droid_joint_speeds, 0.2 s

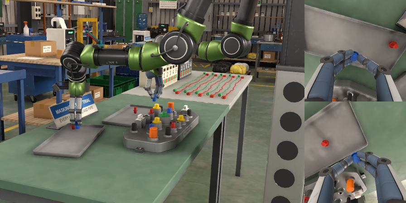R joints 7 6 88 35 -88 98, 512 -218 83, -2 -8 -100, -24 -97 8, 7, tips 0 -12 144, 12 13 146, -12 11 146. L joints 13 15 74 35 -79 102, 570 278 70, -4 7 -100, 47 -88 -8, 8, tips 0 12 145, 12 -13 146, -12 -14 146. Torso joints 818. Base. Camera -223 1313 430, 43 -88 -22, -90 -44 3

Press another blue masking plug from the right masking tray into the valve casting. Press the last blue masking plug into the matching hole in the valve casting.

[-0.33, -0.47, 0.68, -0.05, -0.03, 0.35, 1.00, 0.000, 0.000, 0.000, 0.000, 0.000, 0.000, 0.000, 0.000, 0.000, -0.34, -0.42, 0.67, -0.05, -0.13, 0.26, 1.00, 0.000, -0.008, -0.004, 0.000, 0.006, -0.002, 0.000, 0.006, -0.002, 0.000, 0.000, 0.000, 0.00]
